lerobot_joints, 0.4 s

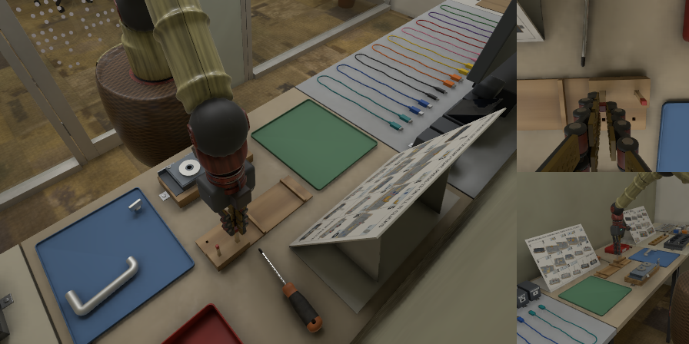R joints 28 16 43 69 0 52 -17, 585 -293 906, 0 0 -100, -20 -98 0, 7. Torso joints 185. Base. Camera 826 -517 1479, -39 50 -77, 80 60 -1
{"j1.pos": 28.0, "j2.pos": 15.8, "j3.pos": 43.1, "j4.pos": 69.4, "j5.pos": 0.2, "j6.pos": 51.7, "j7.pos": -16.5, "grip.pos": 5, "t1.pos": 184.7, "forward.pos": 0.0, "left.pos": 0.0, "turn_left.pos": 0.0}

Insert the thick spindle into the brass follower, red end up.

{"j1.pos": 27.9, "j2.pos": 12.8, "j3.pos": 42.2, "j4.pos": 71.0, "j5.pos": 0.3, "j6.pos": 53.9, "j7.pos": -16.5, "grip.pos": 0, "t1.pos": 184.7, "forward.pos": -0.1, "left.pos": 0.0, "turn_left.pos": 0.0}
